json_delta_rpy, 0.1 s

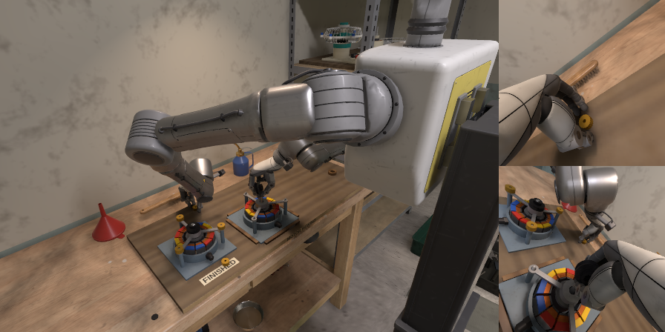R 460 53 128, 1 2 -100, 87 49 2, 0, tips 19 48 128, 24 60 132, 6 57 129, -11 47 60. L 690 196 35, 0 -1 -100, -100 -1 0, 39, tips 14 -23 134, 25 -78 135, 7 -78 135, -11 -43 72. Base. Camera -173 654 709, 67 -58 -47, -67 -74 -4

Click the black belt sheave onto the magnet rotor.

{"right": {"position": {"x": 0.2, "y": 0.4, "z": 0.9}, "thumb": {"thumb_x": 0.4, "thumb_y": 0.9, "thumb_z": 0.5}, "index": {"index_x": -0.5, "index_y": -1.7, "index_z": -0.6}, "middle": {"middle_x": 0.1, "middle_y": -1.1, "middle_z": 0.0}}}
